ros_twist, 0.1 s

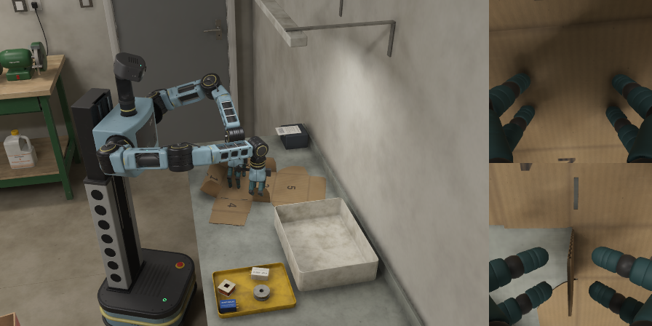R 598 -66 46, -1 0 -100, -4 100 0, 33, tips 18 -25 109, 19 25 109, -19 24 110, -19 -25 110. L 482 62 17, 0 0 -100, 5 100 0, 77, tips 19 47 131, 19 -46 131, -19 -46 131, -19 46 131. Base. Camera 903 -1667 1222, -18 83 -53, 98 20 -2

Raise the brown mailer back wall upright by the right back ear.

right_twist: {linear: {x: 0.000, y: 0.000, z: 0.000}, angular: {x: 0.00, y: 0.00, z: 0.00}}
right_gripper: {position: 0.033}
right_thumb: {thumb_x: 0.000, thumb_y: 0.000, thumb_z: 0.000}
right_index: {index_x: 0.000, index_y: 0.000, index_z: 0.000}
right_middle: {middle_x: 0.000, middle_y: 0.000, middle_z: 0.000}
right_ring: {ring_x: 0.000, ring_y: 0.000, ring_z: 0.000}
left_twist: {linear: {x: 0.000, y: 0.000, z: 0.000}, angular: {x: 0.00, y: 0.00, z: 0.00}}
left_gripper: {position: 0.078}
left_thumb: {thumb_x: 0.000, thumb_y: 0.000, thumb_z: 0.000}
left_index: {index_x: 0.000, index_y: 0.000, index_z: 0.000}
left_middle: {middle_x: 0.000, middle_y: 0.000, middle_z: 0.000}
left_ring: {ring_x: 0.000, ring_y: 0.000, ring_z: 0.000}
cmd_vel: {linear: {x: 0.000, y: 0.000}, angular: {z: 0.00}}
